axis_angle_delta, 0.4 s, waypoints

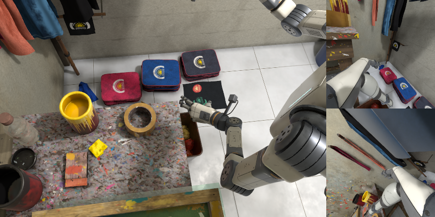R 555 -103 1048, -4 100 -9, 99 3 -12, 96, tips 15 -12 123, 21 106 124, 4 106 125, -13 107 122, -28 104 102. L 351 -29 641, 47 -54 -69, -82 -57 -11, 96, tips 15 12 123, 24 -106 124, 7 -106 126, -10 -40 65, -21 -39 59. Camera 208 472 1658, 21 -35 -91, -79 -61 5

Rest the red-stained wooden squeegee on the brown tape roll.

left position: 0.1 0.0 2.0; gripper: 9.3; thumb: 0.0 -0.5 0.1; index: 0.0 0.7 0.1; middle: 0.0 0.4 0.0; ring: 0.0 0.0 0.0; little: 0.0 0.0 0.0
